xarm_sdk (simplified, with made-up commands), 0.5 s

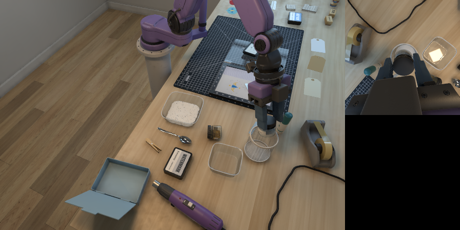R 553 163 170, 41 4 -91, 11 -99 0, 44. Camera 818 -189 683, -59 17 -79, 34 94 -6
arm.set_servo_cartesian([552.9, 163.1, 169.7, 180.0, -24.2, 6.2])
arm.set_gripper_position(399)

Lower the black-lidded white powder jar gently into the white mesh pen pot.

arm.set_servo_cartesian([555.1, 163.1, 145.9, 180.0, -24.1, 6.2])
arm.set_gripper_position(309)
